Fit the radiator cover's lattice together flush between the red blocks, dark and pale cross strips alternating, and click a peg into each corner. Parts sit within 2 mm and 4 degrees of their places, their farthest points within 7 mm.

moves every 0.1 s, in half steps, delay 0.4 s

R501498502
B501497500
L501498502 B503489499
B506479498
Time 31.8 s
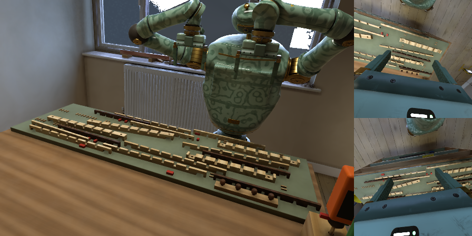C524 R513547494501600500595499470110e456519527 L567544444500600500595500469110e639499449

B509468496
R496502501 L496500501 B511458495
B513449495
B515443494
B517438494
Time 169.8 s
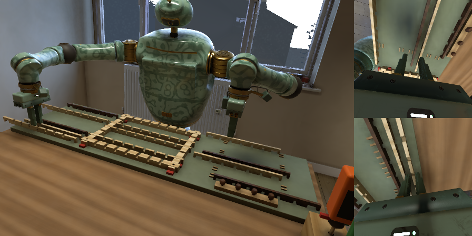C524 R370605450499600500464500407013e373547522 L550585421500600500463500407031e608551460

hold
hold
R502512501
R502524501
R500528502
R498522500
R500514502
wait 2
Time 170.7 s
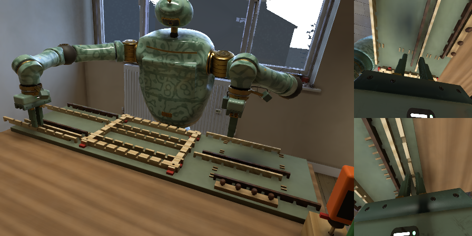C524 R371607450499600500464500407013e373548522 L550585421500600500463500407031e608551460

hold
R500500500500500500486
hold
hold
hold
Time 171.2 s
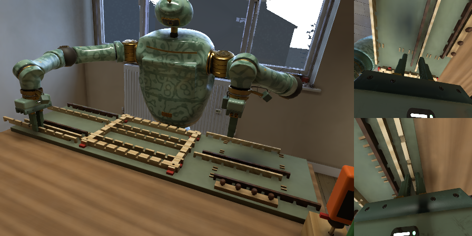C524 R371611450499600500464500407013e373550522 L550585421500600500463500407031e608551460

R500490502
R500476502
R510460500
R528452497
R556458492
R586474489
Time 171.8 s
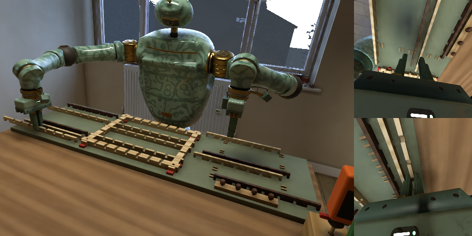C524 R371610450499600500464500407007e373550522 L550585421500600500463500407031e608551460

R606488488
R612494486
R612498486e527512460
R612498486e532514455
R612500486
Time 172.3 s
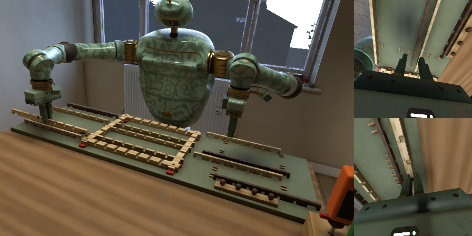C524 R384601448499600500464499407007e374545520 L550585421500600500463500407031e608551460

R612498486
R612498486
R612498486
R612500486
R612498486
